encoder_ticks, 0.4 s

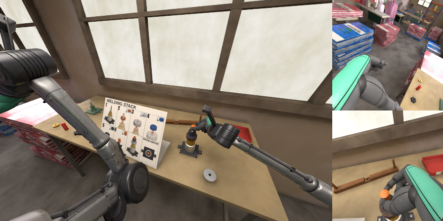R joints 51 42 -59 112 17 -60 115, 575 -58 185, 39 64 -67, 85 -52 0, 9, tips 15 28 124, 16 59 125, 6 44 68, -10 40 61, -21 40 54. L joints 50 -17 20 136 97 93 -116, 345 476 425, 60 52 -60, 65 -76 0, 96, tips 15 12 123, 21 -106 124, 4 -106 125, -13 -107 122, -28 -104 102. Torso joints 292. Base. Camera 125 14 567, 83 14 -54, 15 -99 -1
2626,2530,1378,3322,2239,1366,3360,9,15,28,124,16,59,125,6,44,68,-10,40,61,-21,40,54,2620,1855,2273,3593,3155,3105,729,96,15,12,123,21,-106,124,4,-106,125,-13,-107,122,-28,-104,102,292,0,0,2048

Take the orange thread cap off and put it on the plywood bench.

2571,2612,1408,3389,2215,1357,3407,0,17,37,122,17,51,123,6,44,65,-10,41,58,-21,41,52,2621,1855,2272,3594,3155,3106,728,96,15,12,123,21,-106,124,4,-106,125,-13,-107,122,-28,-104,102,291,0,0,2048
